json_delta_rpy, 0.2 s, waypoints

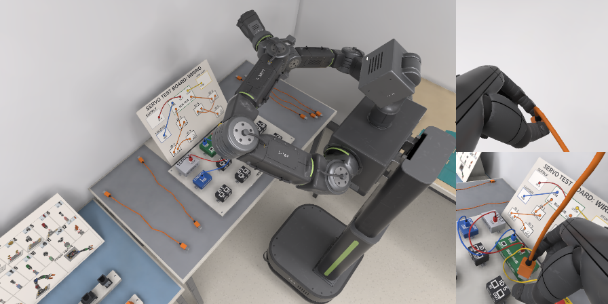R 492 -27 1076, -23 33 -92, 86 50 -4, 19, tips 12 17 105, 12 61 105, 6 36 63, -8 34 55, -18 33 50. L 553 -1 1422, 74 -43 -52, -57 0 -82, 2, tips 14 -27 104, 13 -47 105, 5 -37 53, -8 -36 47, -18 -35 43. Base. Camera -21 725 2067, 37 -40 -84, -75 -66 -2

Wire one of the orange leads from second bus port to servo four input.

{"right": {"position": {"x": 2.8, "y": 2.6, "z": -0.6}, "thumb": {"thumb_x": -0.2, "thumb_y": 0.0, "thumb_z": -0.2}, "index": {"index_x": -0.1, "index_y": 0.1, "index_z": 0.0}, "middle": {"middle_x": 0.0, "middle_y": 0.0, "middle_z": -0.6}, "ring": {"ring_x": 0.0, "ring_y": 0.0, "ring_z": 0.3}, "little": {"little_x": 0.3, "little_y": 0.0, "little_z": 0.2}}, "left": {"position": {"x": 0.0, "y": 0.1, "z": 0.0}, "grip": 0.00, "thumb": {"thumb_x": 1.9, "thumb_y": -20.1, "thumb_z": -7.3}, "index": {"index_x": 3.9, "index_y": 18.6, "index_z": -7.8}, "middle": {"middle_x": 0.0, "middle_y": 0.5, "middle_z": 0.7}, "ring": {"ring_x": -0.1, "ring_y": 0.2, "ring_z": -0.1}, "little": {"little_x": 0.3, "little_y": 0.0, "little_z": -0.1}}, "base": {"forward": 0.0, "left": -0.2, "turn_left": 0.0}}
